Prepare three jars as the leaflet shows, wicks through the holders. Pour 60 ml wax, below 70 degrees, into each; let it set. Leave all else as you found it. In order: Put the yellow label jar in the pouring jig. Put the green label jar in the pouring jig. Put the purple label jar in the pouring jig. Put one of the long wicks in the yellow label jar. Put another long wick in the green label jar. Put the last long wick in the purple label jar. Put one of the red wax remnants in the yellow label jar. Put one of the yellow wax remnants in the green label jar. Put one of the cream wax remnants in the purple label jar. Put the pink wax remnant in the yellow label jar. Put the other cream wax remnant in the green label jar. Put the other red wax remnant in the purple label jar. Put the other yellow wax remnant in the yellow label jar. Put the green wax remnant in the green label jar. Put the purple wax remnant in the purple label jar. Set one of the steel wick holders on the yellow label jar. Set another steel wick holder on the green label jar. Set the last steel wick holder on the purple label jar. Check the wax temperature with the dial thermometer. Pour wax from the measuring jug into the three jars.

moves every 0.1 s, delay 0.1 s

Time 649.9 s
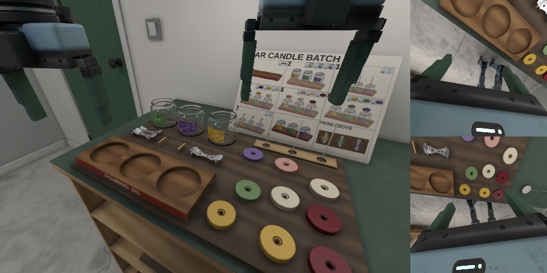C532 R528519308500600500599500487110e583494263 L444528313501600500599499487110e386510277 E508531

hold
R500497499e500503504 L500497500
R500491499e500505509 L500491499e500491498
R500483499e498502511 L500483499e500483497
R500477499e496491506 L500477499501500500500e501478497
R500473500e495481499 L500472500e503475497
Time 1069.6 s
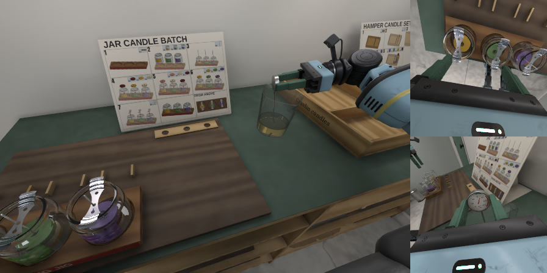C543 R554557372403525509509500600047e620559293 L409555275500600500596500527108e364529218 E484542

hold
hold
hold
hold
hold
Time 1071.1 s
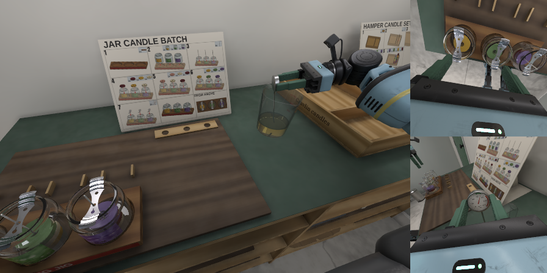C543 R554557372403525509509500600047e620559293 L409555275500600500596500527108e364529218 E484542

hold
hold
hold
hold
hold
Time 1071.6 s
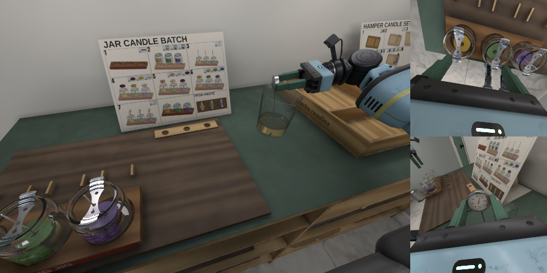C543 R554557372403525509509500600047e620559293 L409555275500600500596500527108e364529218 E484542

hold
hold
hold
hold
hold
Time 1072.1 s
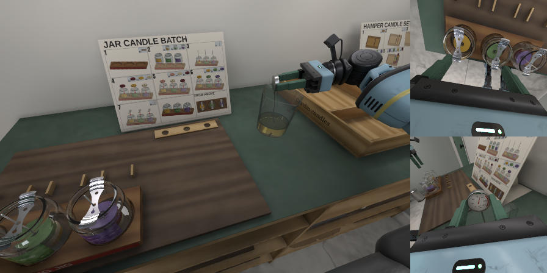C543 R554557372403525509509500600047e620559293 L409555275500600500596500527108e364529218 E484542

hold
hold
hold
hold
hold
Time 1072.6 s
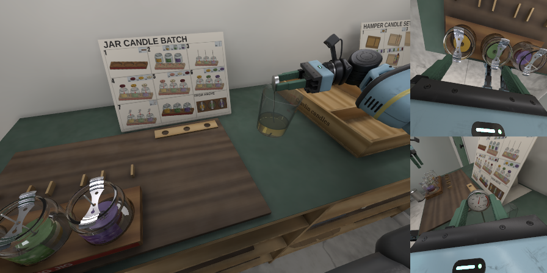C543 R554557372403525509509500600047e620559293 L409555275500600500596500527108e364529218 E484542

hold
hold
hold
hold
hold
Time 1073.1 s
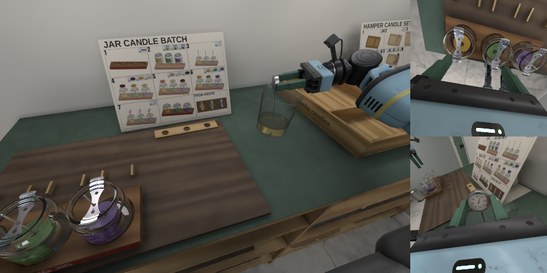C543 R554557372403525509509500600047e620559293 L409555275500600500596500527108e364529218 E484542

hold
hold
hold
hold
hold
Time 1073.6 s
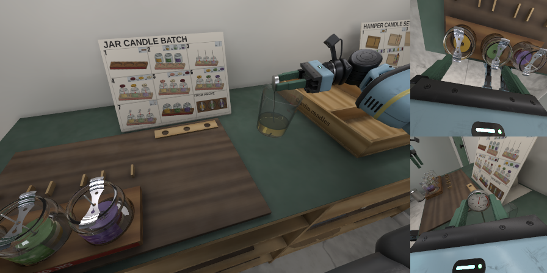C543 R554557372403525509509500600047e620559293 L409555275500600500596500527108e364529218 E484542

hold
hold
hold
hold
hold
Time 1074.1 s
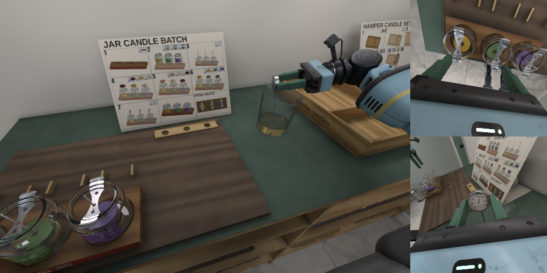C543 R554557372403525509509500600047e620559293 L409555275500600500596500527108e364529218 E484542

hold
hold
hold
hold
hold
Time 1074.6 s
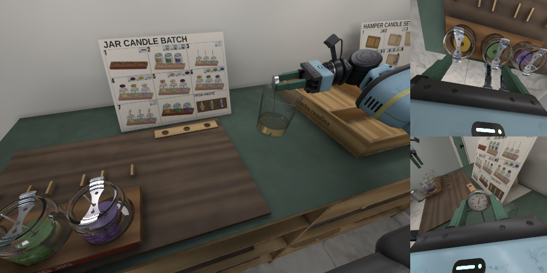C543 R554557372403525509509500600047e620559293 L409555275500600500596500527108e364529218 E484542

hold
hold
hold
hold
hold
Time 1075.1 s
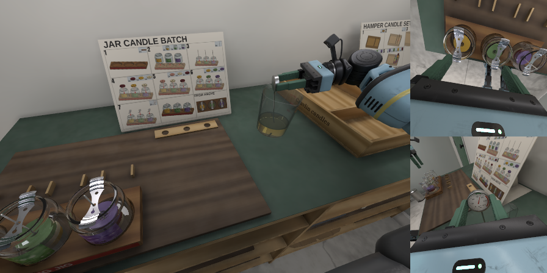C543 R554557372403525509509500600047e620559293 L409555275500600500596500527108e364529218 E484542

hold
hold
hold
hold
hold
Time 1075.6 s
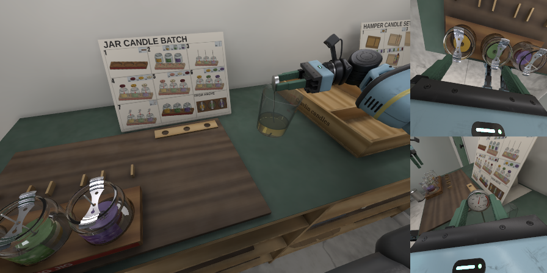C543 R554557372403525509509500600047e620559293 L409555275500600500596500527108e364529218 E484542

hold
hold
hold
hold
hold
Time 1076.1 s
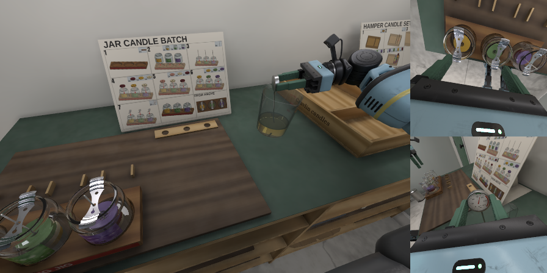C543 R554557372403525509509500600047e620559293 L409555275500600500596500527108e364529218 E484542

hold
hold
hold
hold
hold
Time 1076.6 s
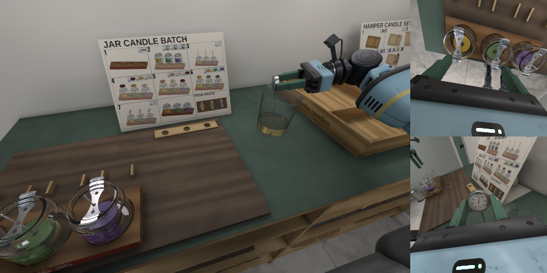C543 R554557372403525509509500600047e620559293 L409555275500600500596500527108e364529218 E484542

hold
hold
hold
hold
hold
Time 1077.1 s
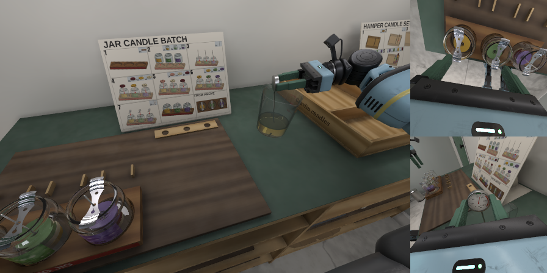C543 R554557372403525509509500600047e620559293 L409555275500600500596500527108e364529218 E484542

hold
hold
hold
hold
hold
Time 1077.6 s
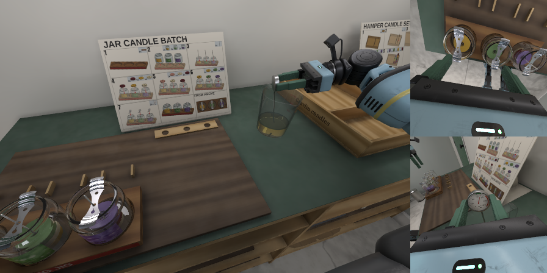C543 R554557372403525509509500600047e620559293 L409555275500600500596500527108e364529218 E484542

hold
hold
hold
hold
hold
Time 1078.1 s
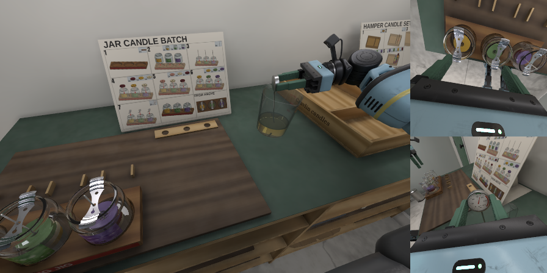C543 R554557372403525509509500600047e620559293 L409555275500600500596500527108e364529218 E484542

hold
hold
hold
hold
hold
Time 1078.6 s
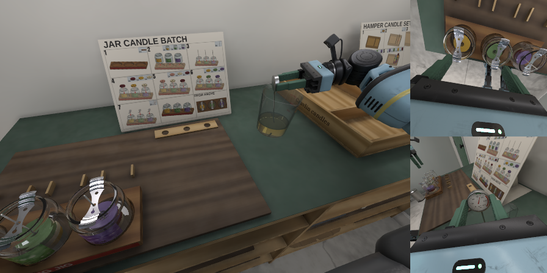C543 R554557372403525509509500600047e620559293 L409555275500600500596500527108e364529218 E484542

hold
hold
hold
hold
hold
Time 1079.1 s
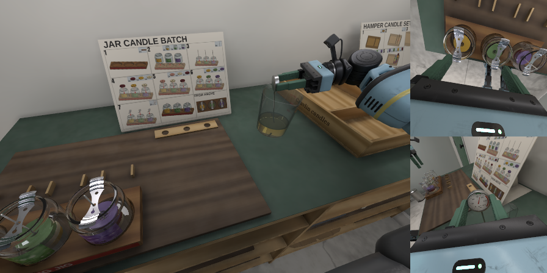C543 R554557372403525509509500600047e620559293 L409555275500600500596500527108e364529218 E484542

hold
hold
hold
hold
hold
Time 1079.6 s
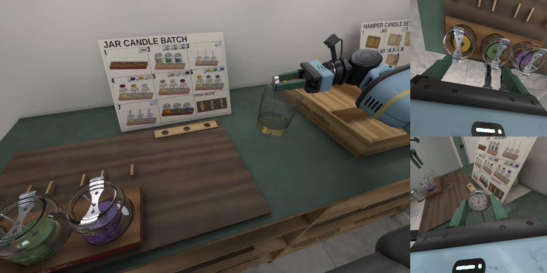C543 R554557372403525509509500600047e620559293 L409555275500600500596500527108e364529218 E484542

hold
hold
hold
hold
hold
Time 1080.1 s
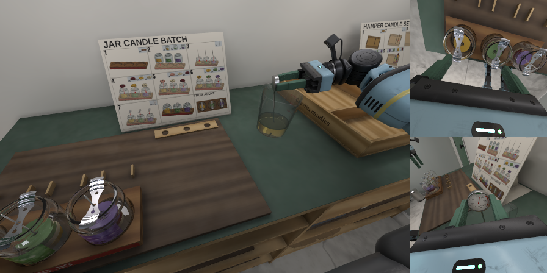C543 R554557372403525509509500600047e620559293 L409555275500600500596500527108e364529218 E484542

hold
hold
hold
hold
hold
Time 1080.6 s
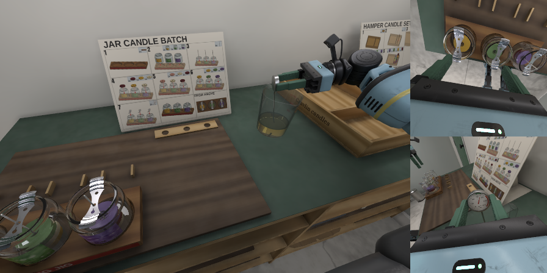C543 R554557372403525509509500600047e620559293 L409555275500600500596500527108e364529218 E484542

hold
hold
hold
hold
hold
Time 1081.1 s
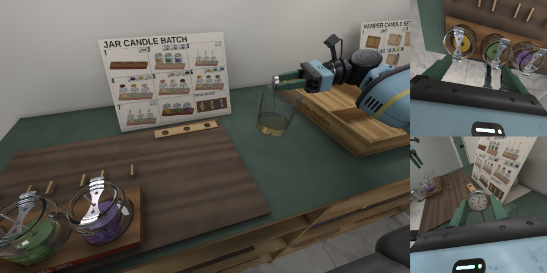C543 R554557372403525509509500600047e620559293 L409555275500600500596500527108e364529218 E484542

hold
hold
hold
hold
hold
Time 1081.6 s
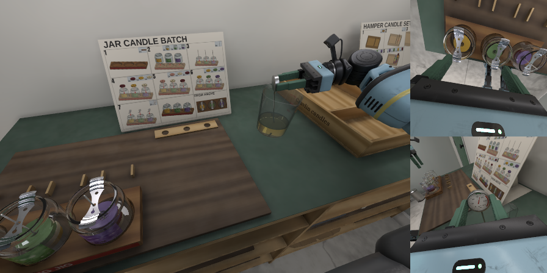C543 R554557372403525509509500600047e620559293 L409555275500600500596500527108e364529218 E484542

hold
hold
hold
hold
hold
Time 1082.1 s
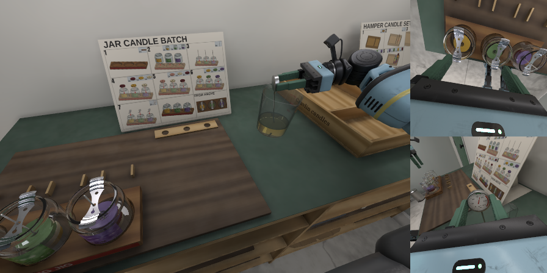C543 R554557372403525509509500600047e620559293 L409555275500600500596500527108e364529218 E484542

hold
hold
hold
hold
hold
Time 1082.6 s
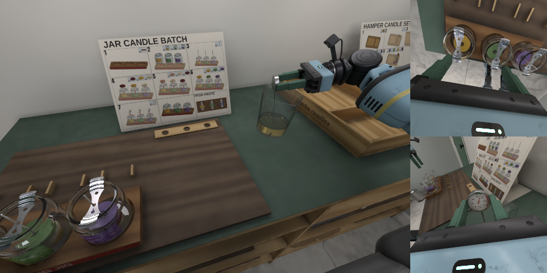C543 R554557372403525509509500600047e620559293 L409555275500600500596500527108e364529218 E484542

hold
hold
hold
hold
hold
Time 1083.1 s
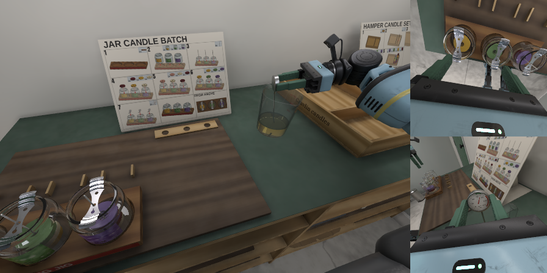C543 R554557372403525509509500600047e620559293 L409555275500600500596500527108e364529218 E484542

hold
hold
hold
hold
hold
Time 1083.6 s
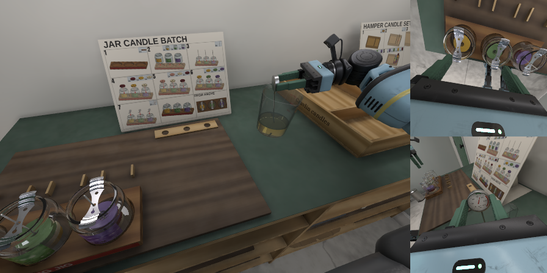C543 R554557372403525509509500600047e620559293 L409555275500600500596500527108e364529218 E484542

hold
hold
hold
hold
hold
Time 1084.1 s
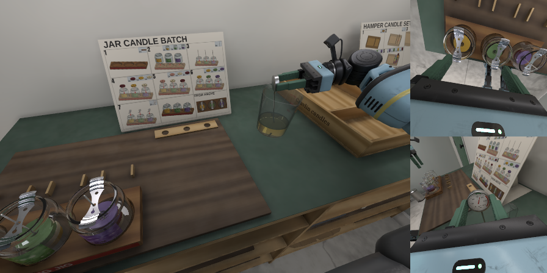C543 R554557372403525509509500600047e620559293 L409555275500600500596500527108e364529218 E484542

hold
hold
hold
hold
hold
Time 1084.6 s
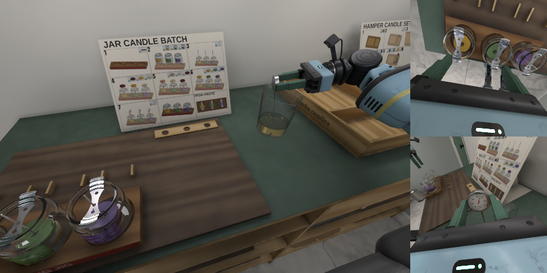C543 R554557372403525509509500600047e620559293 L409555275500600500596500527108e364529218 E484542

hold
hold
hold
hold
hold
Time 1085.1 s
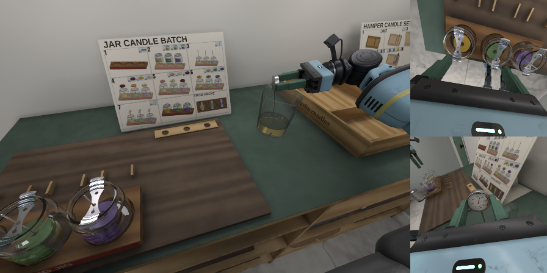C543 R554557372403525509509500600047e620559293 L409555275500600500596500527108e364529218 E484542

hold
hold
hold
hold
hold
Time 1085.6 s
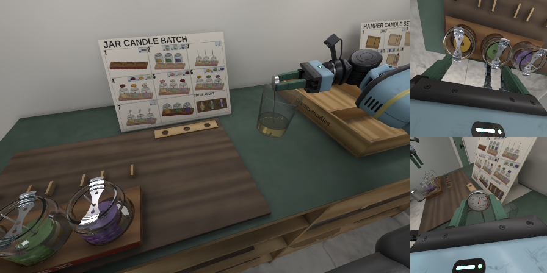C543 R554557372403525509509500600047e620559293 L409555275500600500596500527108e364529218 E484542

hold
hold
hold
hold
hold
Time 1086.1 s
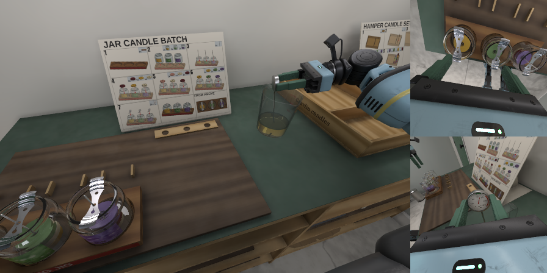C543 R554557372403525509509500600047e620559293 L409555275500600500596500527108e364529218 E484542

hold
hold
hold
hold
hold
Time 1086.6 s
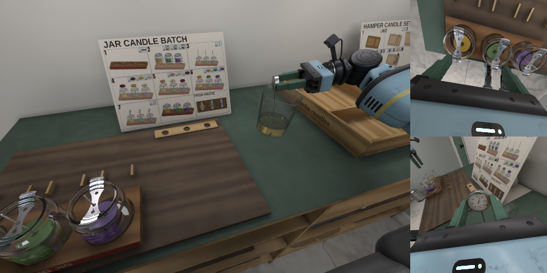C543 R554557372403525509509500600047e620559293 L409555275500600500596500527108e364529218 E484542

hold
hold
hold
hold
hold
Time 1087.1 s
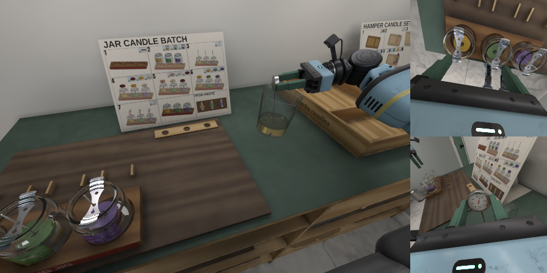C543 R554557372403525509509500600047e620559293 L409555275500600500596500527108e364529218 E484542

hold
hold
hold
hold
hold
